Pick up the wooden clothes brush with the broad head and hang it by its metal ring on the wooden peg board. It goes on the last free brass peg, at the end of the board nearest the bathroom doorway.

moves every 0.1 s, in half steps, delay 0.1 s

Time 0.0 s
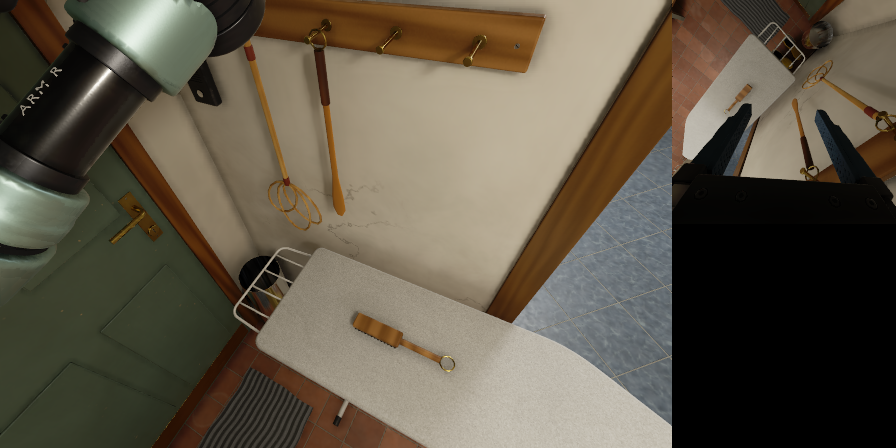C550 R446550384499600501482499598080e472515318

hold
R506514495499494496500
R516538488495482491500
R528562481492470486500
R538580473491460482500e528524481
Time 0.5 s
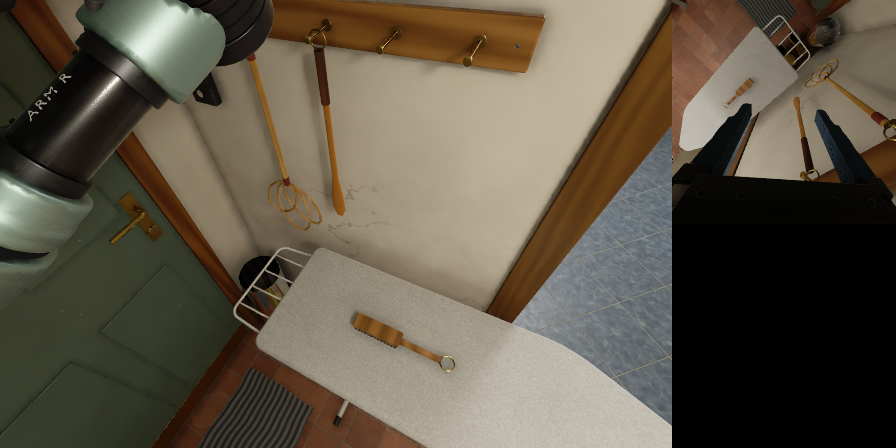C550 R448555382503600499473502596080e473517318

R542588470487454480500e525508473
R546590465484452479500e521510478
R549590462483452481500
R549590462479452483500
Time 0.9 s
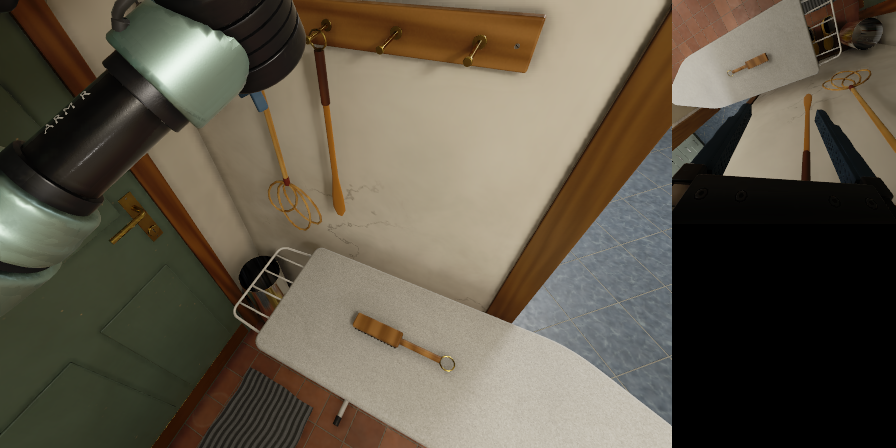C550 R458575375520598493443518580080e479521313

R552586462478452484500e519526485
R553584461476452486500e512502483
R554582458475452487500e512504483
R555580457473452488500e513518487
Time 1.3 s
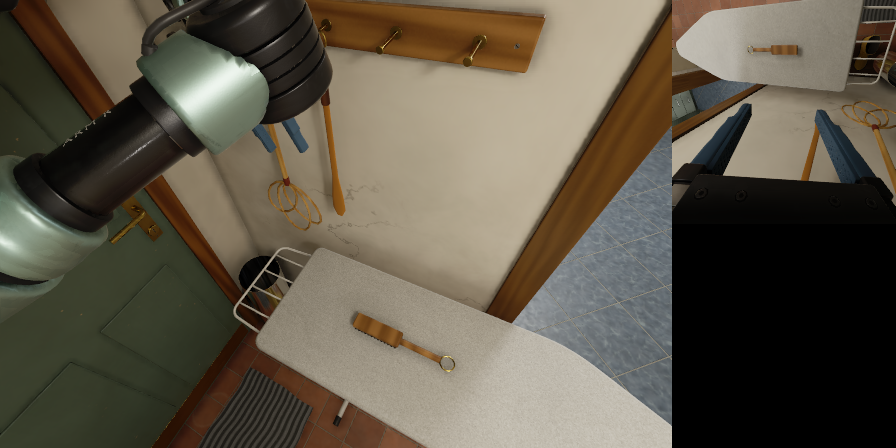C550 R470594366535592486422537550080e483526310

R557578456471452492500e516528485
R561576455469452493500e517526482
R561574455468454494500e513524485
R562572452468456497500e512524486
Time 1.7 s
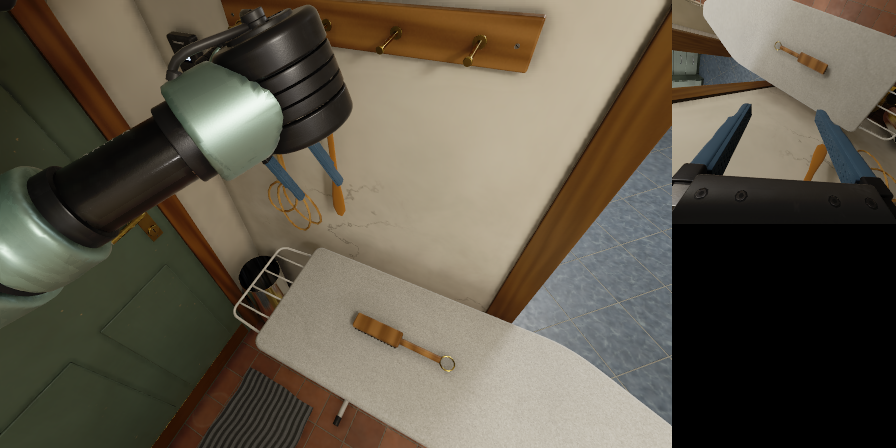C550 R483612356547586481414549509080e486531306

R562570452467456500500e517534477
R563570451467456500500
R565570450466458501500
R565570450467460503500
